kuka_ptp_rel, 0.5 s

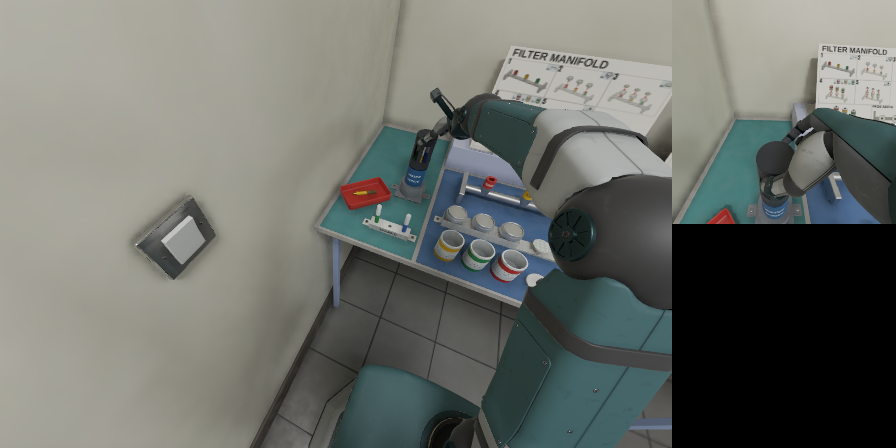R joints -18 21 89 19 51, 693 243 217, 22 56 -80, 94 -35 1, 39, tips 15 10 124, 15 82 125, 6 45 62. Torso joints 472. Base. Camera 8 205 616, 57 27 -78, 43 -90 0

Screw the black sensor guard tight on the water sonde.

PTP_REL {A1 -0.03, A2 4.85, A3 -14.44, A4 20.97, A5 -46.11}
GRIP(59.0)
SET_thumb({thumb_x -0.1, thumb_y -9.9, thumb_z 0.3})
SET_index({index_x 0.0, index_y 13.1, index_z -0.1})
SET_middle({middle_x 0.0, middle_y -0.3, middle_z 11.0})
